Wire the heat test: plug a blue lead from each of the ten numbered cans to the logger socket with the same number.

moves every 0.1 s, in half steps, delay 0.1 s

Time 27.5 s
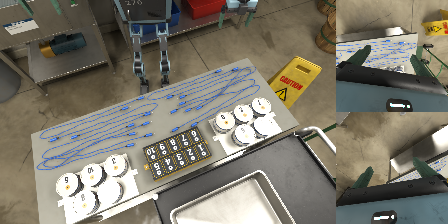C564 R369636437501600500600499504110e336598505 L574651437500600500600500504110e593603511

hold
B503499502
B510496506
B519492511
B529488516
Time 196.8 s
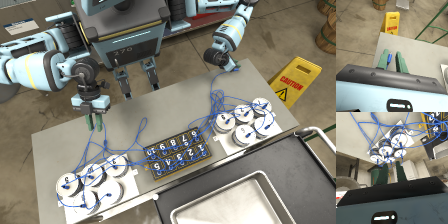C564 R435662314495583444599499490022e361612347 L595706427577557529535500406022e593642468

L498508501
R500500500
L500500500
hold
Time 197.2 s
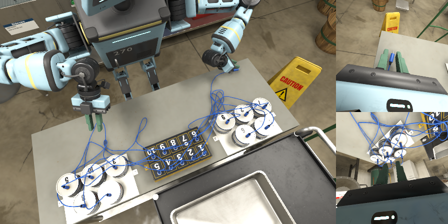C564 R435662314495583444599499490022e361612347 L594707428577557529535500406022e593642468

L502502499500502500500
L503506498500508500500
L507512496500514500500e500512519
L507518496500516500500e499520522
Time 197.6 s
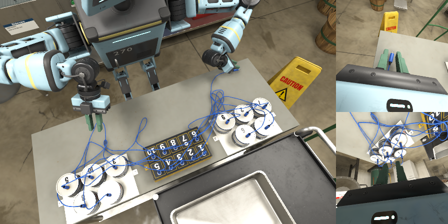C564 R435662314495583444599499490022e361612347 L595709427578557524530500405022e593643470

L505524497500514500500e498520513
L503526498
L502526499
L499522498
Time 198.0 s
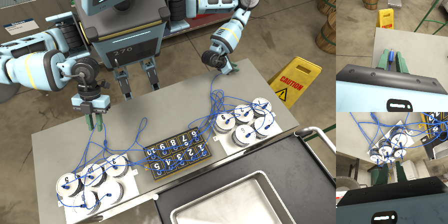C564 R435662314495583444599499490022e361612347 L596714427580557520524500403022e593646470

L500516500e500512496
L500508500e500512504
L501506502500500500478e501510509
Le500504504
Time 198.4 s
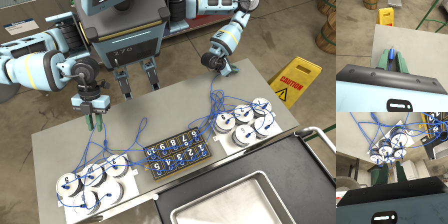C564 R435661314495583444599499490022e361612347 L596716427580557520524500403015e593648470

hold
L502506499
hold
hold
L500492496
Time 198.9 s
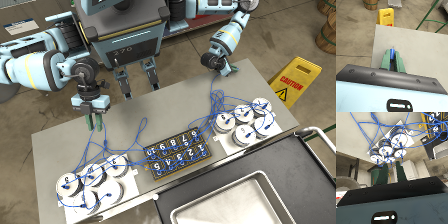C564 R435662314495583444599499490022e361611347 L596716427580556520524500403012e593648470

L498478492e499506514
L493458488497498502500e499498514
L490444487493496504500e498482508
L487436482492494507500e501464502
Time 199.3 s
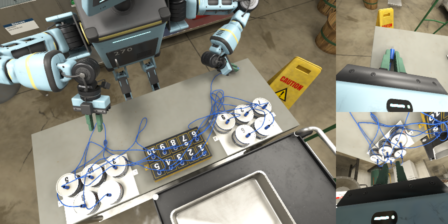C564 R435661314495583444599499490022e361612347 L595709425579558519525499403012e593647472

L480424470487488513500e500458493
L467410450477482521500e499450479
L450428425471478525500e497442448
L436458406469476526500e494442417
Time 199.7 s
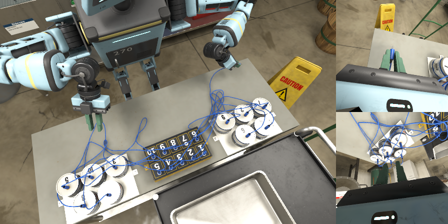C564 R435661314495582444599499490022e361611347 L589692416569570518535489407012e592636467

L429474398470476528500e487452410
L428476394468476529500
L428480396468476529500
L428482396470476528500
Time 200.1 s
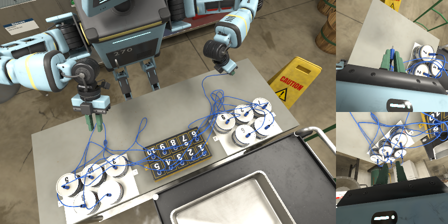C564 R435662314495583444599499490022e361612347 L573686394550586511555478419012e589627448

L428484394469476526500
L430482393467476527500e477484439
L429482395467478527500e476484445
L429482395467478527500
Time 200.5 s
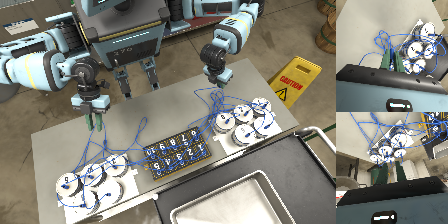C564 R435661314495583444599499490022e361612347 L557681370531595497573474437012e584623433

L429484395468476529500
L431482394468476529500
L430482393467476527500e471502448
L431482394466476525500e468504447
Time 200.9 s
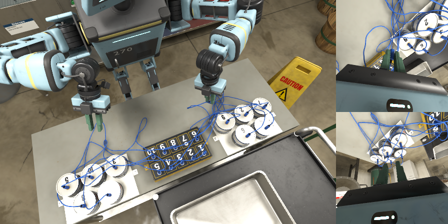C564 R435662314495583444599499490022e361612347 L543677350515597481586478455012e579624424

L431482394467476527500e466506448
L432488396467478527500e467514450
Re500500500 L441518407468478524500e475528459
L454554425470478523500e485542467
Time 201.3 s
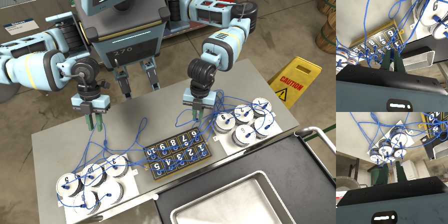C564 R435662314495583444599499490022e361612347 L525674325500590457597490478012e570626410

L472572454476484519500
L489576478484490512500
L499560491491494505500
L501536497
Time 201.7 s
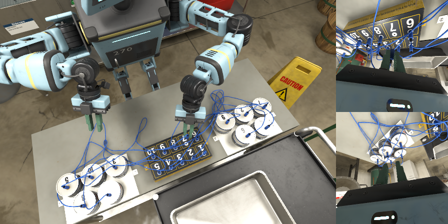C564 R435662314495583444599499490022e361611347 L520688316494583444599500490012e570636407

L500518500
L500508500
hold
hold
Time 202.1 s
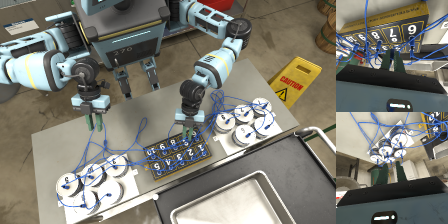C564 R435662314495583444599499490022e361611347 L520691316495582444600500490012e570637407

hold
hold
L500502500
L502512499
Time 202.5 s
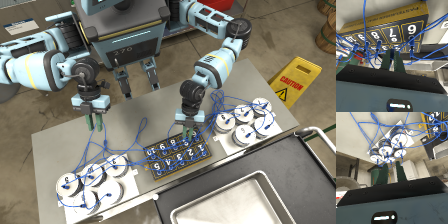C564 R435662314495583444599499490022e361611347 L520691316495583444600500490012e570637407

L502522496
L502524496
L499520498
L498516501
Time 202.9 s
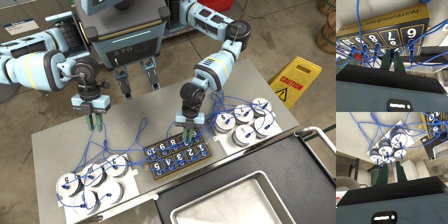C564 R435662314495583444599499490022e361611347 L520696315495583444600500490012e570639406

L500514500
L500512500e499500498
L500512500e499498498
L500512500
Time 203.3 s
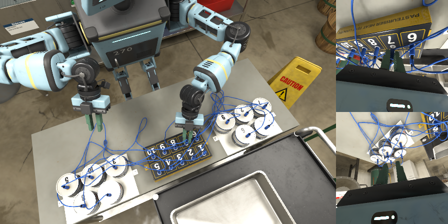C564 R435662314495583444599499490022e361612347 L520698315495582443600500490012e570640406

L500514500
L500514500
hold
hold
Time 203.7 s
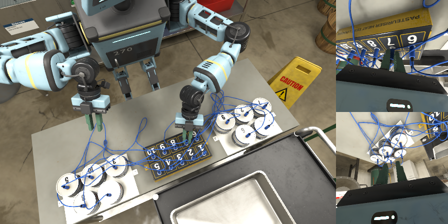C564 R435661314495583444599499490022e361612347 L520699315495582443600500490012e570641406

L500516500
L503524501
L503530501
L504536502
L504536502
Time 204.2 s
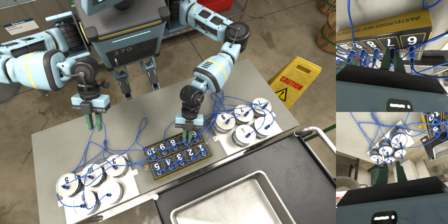C564 R435661314495583444599499490022e361612347 L520700315495581442600500490012e570642406

L505538501
hold
hold
L503528501
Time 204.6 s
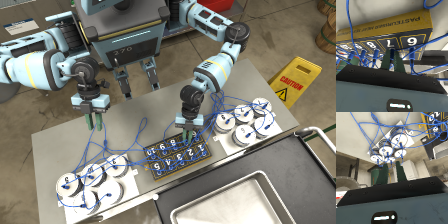C564 R435661314495583444599499490022e361612347 L520700315494580441599500490012e571642407

L503520501
L500510500
L500502500
L500500500
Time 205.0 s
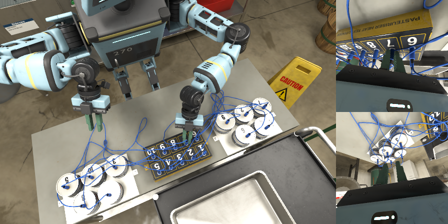C564 R435662314495583444599499490022e361612347 L520700315495582443600500490012e570642406

hold
hold
hold
L498488501
L498476501
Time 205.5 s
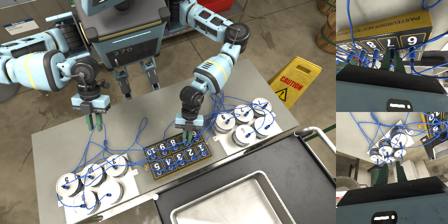C564 R435661314495583444599499490022e361612347 L520700315495582444600500490012e570641406

L498474501
L498476501
L500498500e501494502
L500510500e500498500
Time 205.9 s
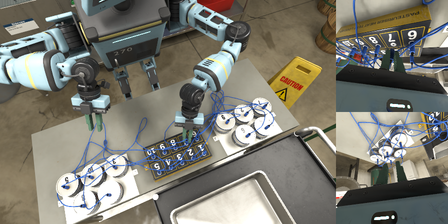C564 R435661314495583444599499490022e361612347 L520696315495582444600500490012e570639406

L492510510e501500502
L484504519
L481502523
L483504522
